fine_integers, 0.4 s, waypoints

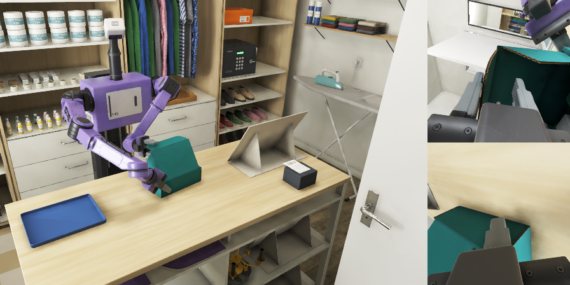R 648 -81 47, -5 67 -74, 3 -74 -67, 0. L 505 -51 180, 97 5 23, 23 0 -97, 47. Base. Camera 1767 -796 923, -68 59 -44, 64 76 4
64783,-8079,4702,-24054,-601,427,0,50515,-5105,17959,-10656,10010,-12734,4691,0,0,0

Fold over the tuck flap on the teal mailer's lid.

64741,-8098,4760,-24047,-607,420,399,50609,-5158,15167,-13039,12373,-11250,4608,-2,3,-4
